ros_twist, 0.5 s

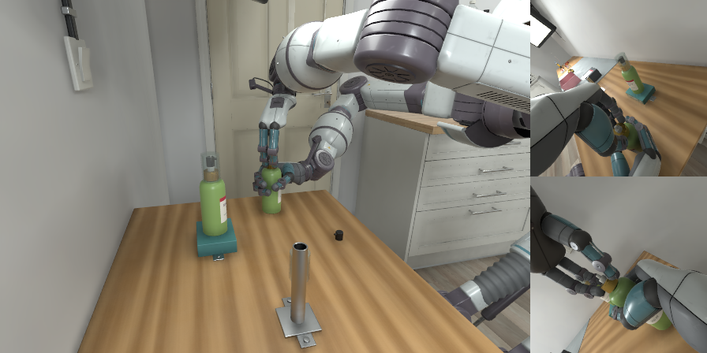R 682 -198 87, 34 94 -5, 94 -35 -4, 6, tips 22 45 151, 30 76 153, 7 66 153. L 674 -233 154, 1 0 -100, -35 -94 0, 25, tips 21 -32 153, 34 -78 155, 9 -77 155. Camera 818 545 390, -15 -93 -34, -99 16 -1

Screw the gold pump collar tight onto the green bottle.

right_twist: {linear: {x: 0.000, y: 0.000, z: 0.000}, angular: {x: 0.00, y: 0.00, z: 0.00}}
right_gripper: {position: 0.000}
right_thumb: {thumb_x: 0.000, thumb_y: 0.000, thumb_z: 0.000}
right_index: {index_x: 0.000, index_y: 0.000, index_z: 0.000}
right_middle: {middle_x: 0.000, middle_y: 0.000, middle_z: 0.000}
left_twist: {linear: {x: 0.000, y: 0.002, z: -0.002}, angular: {x: 0.01, y: 0.00, z: -1.68}}
left_gripper: {position: 0.007}
left_thumb: {thumb_x: 0.003, thumb_y: -0.024, thumb_z: -0.007}
left_index: {index_x: -0.002, index_y: 0.012, index_z: -0.004}
left_middle: {middle_x: -0.002, middle_y: 0.012, middle_z: -0.005}
